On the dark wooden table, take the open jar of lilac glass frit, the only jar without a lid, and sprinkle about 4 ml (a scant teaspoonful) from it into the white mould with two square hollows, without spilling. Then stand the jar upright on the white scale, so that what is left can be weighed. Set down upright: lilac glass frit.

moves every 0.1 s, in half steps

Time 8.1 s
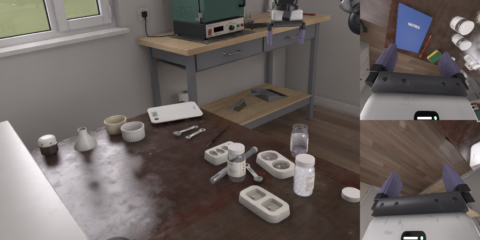C524 R586571558496600497401497510094e628489621 L632589354492600499420494560094e714557376

hold
B505500500
B517500500
B530500500
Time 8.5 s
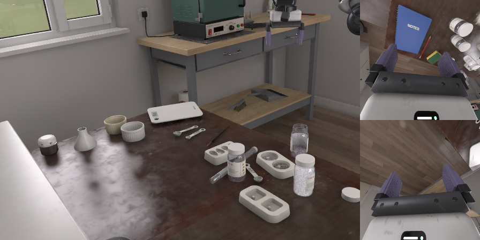C524 R583571556497600497401497510094e626489619 L629590352492600499420494560094e711557374

B533500500
B523500501
hold
hold
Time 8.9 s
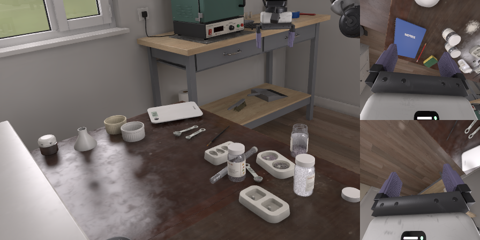C524 R575571551497600497400497509094e618489613 L622589346492600499420494560094e703557369

hold
hold
hold
hold
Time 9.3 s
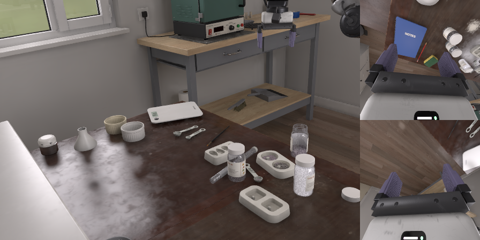C524 R576571551496600497400497509094e618489614 L622589347492600499420494560094e704557369

hold
R498512489490496498500
R494526477480492496500
R493536470475490493500
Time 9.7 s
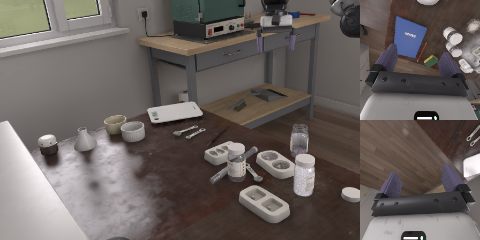C524 R575575548499599488400500506094e615493616 L623589347492600499420494560094e704557369

R494540468471488492500
R495542464469486492500
R493542464469486494500
R493542464469488494500
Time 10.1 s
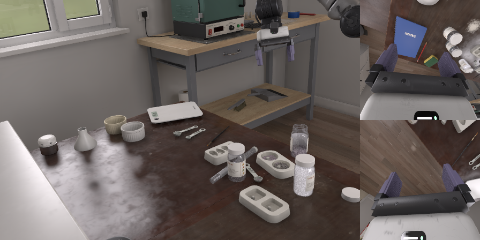C524 R574583541506595468400505496094e605507623 L623589347492600499420494560094e704557369

R492542466469488492500
R492542466469488492500
R495540464469486492500
R495540464469486492500
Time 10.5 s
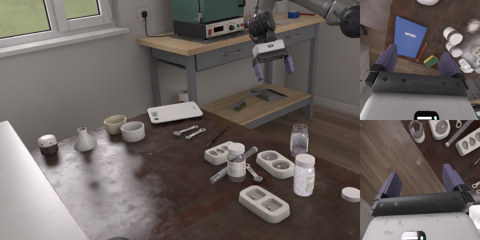C524 R572593533517583446402509483094e596526628 L623589347492600499420494560094e704557369

R492540466467488494500
R494540466467488494500
R497540465469486492500
R499540465469488492500
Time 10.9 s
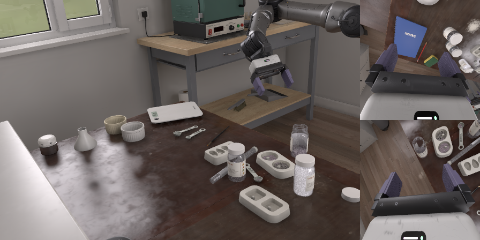C524 R571601526526568432404509473094e591549630 L623589347492600499420494560094e704557369

R499538465469488492500
R500538465469488494500
R505538464469488494500
R509538465469486492500
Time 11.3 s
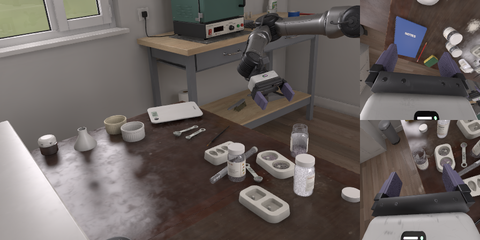C524 R571609518536549421408506462094e588568628 L622589347492600499420494560094e704557369

R511536465469486492500
R512530468471488492500
R514526470475490493500
R515522476479492494500
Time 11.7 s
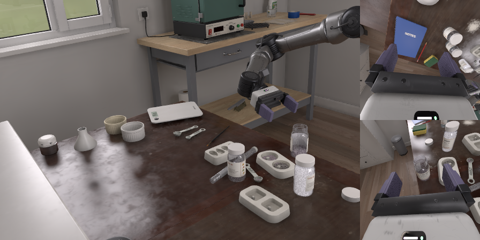C524 R575617511547527416412502452094e589588622 L623589347492600499420494560094e704557369

R512518480482494497500
R506510489490496498500
hold
hold
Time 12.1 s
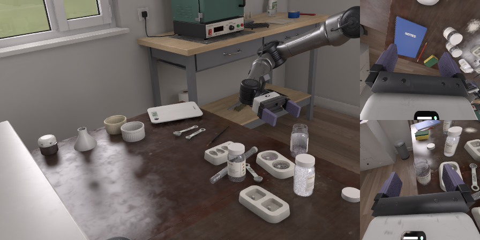C524 R576618509550521416414500449094e590595619 L623589347492600499420494560094e704557369

hold
hold
R509514487500500500489
R515530476
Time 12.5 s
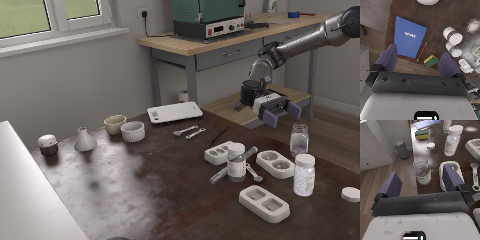C524 R577620507550521416414500449094e590596619 L622589347492600499420494560094e704557369

R521542465
R524544460
R524538458
R524530460
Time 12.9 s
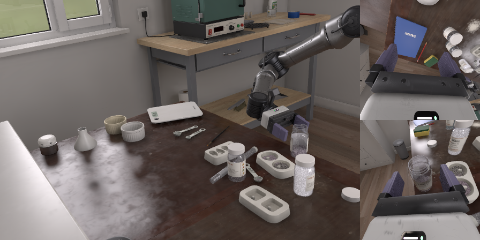C524 R582629498550521416414500449083e590605613 L623589347492600499420494560094e704557369

R521520463
R518510469
R509504483
hold
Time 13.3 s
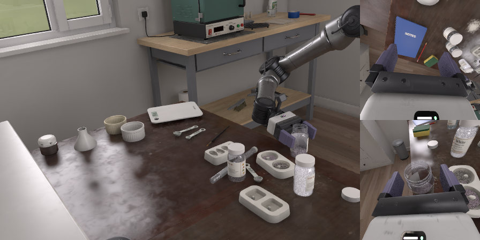C524 R585631493550521416414500449083e590610608 L623589347492600499420494560094e704557369

R500500502
R500500500500500500460
R500500500500500500460
R500500500500500500460
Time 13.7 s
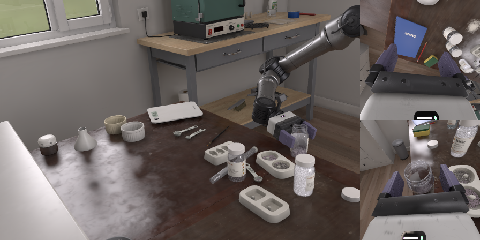C524 R585631493550521416414500449083e590610608 L623589347492600499420494560094e704557369

hold
R500500500500500500460
R500500500500500500460
R500500500500500500460
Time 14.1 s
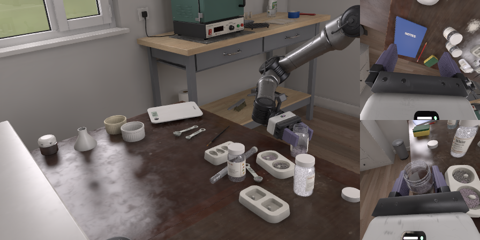C524 R585631493550521416414500449052e590610608 L623589347492600499420494560094e704557369

R500500500500500500460
R500500500500500500490
R500500500500500500490
R500500500500500500490
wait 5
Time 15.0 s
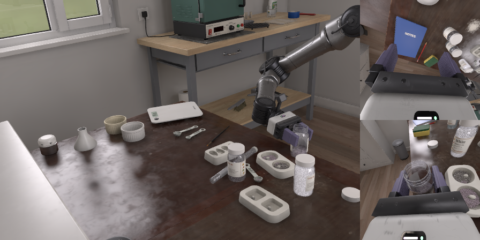C524 R585631493550521416414500449052e590610608 L623589347492600499420494560094e704557369

R498470498
R497438495500498500500
R491416492502496502500
R487408485503494505500
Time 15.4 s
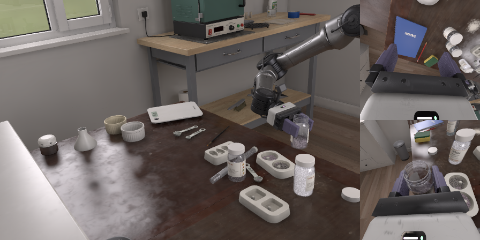C524 R584620492550522416414500448052e586605608 L623589347492600499420494560094e704557369

R477416469511490508500
R466434453518488514500
R456458445523490519500
R454480442524492523500
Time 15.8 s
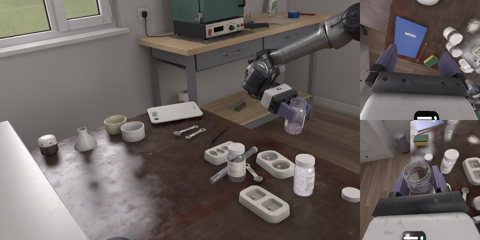C524 R577606483554536424419499442052e575599597 L622589347492600499420494560094e704557369

R454496442526492523500
R452502442526490523500
R452504442524490523500
R452506442524492525500
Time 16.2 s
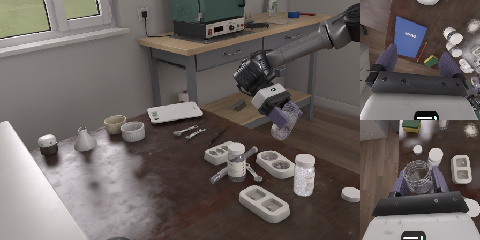C524 R567606471551559437424497435052e565595577 L623589347492600499420494560094e704557369

R452506442523492527500
R452504444523492527500
R450504444524490525500
R450504442523490527500
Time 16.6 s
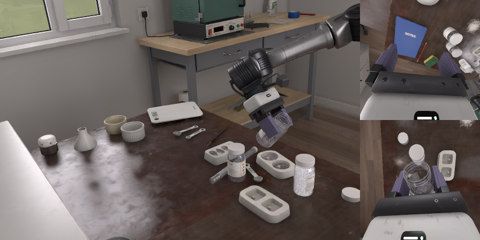C524 R556607459541578453429495430052e560588557 L623589347492600499420494560094e704557369

R450508442521492526500
R452516444521492528500e499458410
R453528446521490528500e506462414
R453536448519490528500
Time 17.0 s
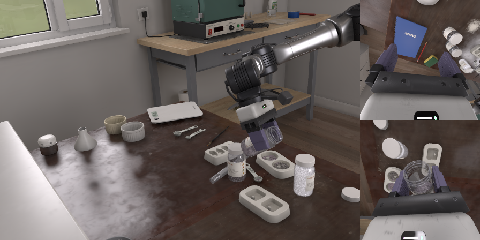C524 R547609448529590467435493425052e560579537 L623589347492600499420494560094e704557369

R458552453516492523500
R465562461513494519500
R475564471508498514500
R485556481505500507500
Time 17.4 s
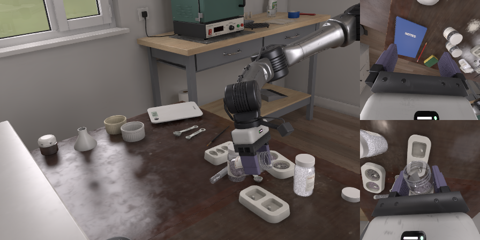C524 R539620438516597479440492420052e565578521 L623589347492600499420494560094e704557369

R492534490502500502500
hold
R500502500
hold
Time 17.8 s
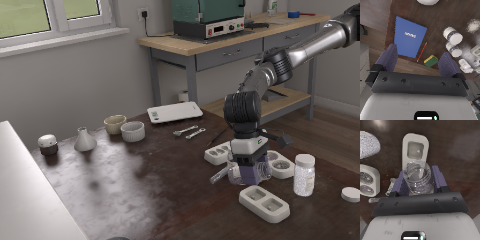C524 R537626436514597480440492420052e566580519 L623589347492600499420494560094e704557369

hold
hold
hold
hold
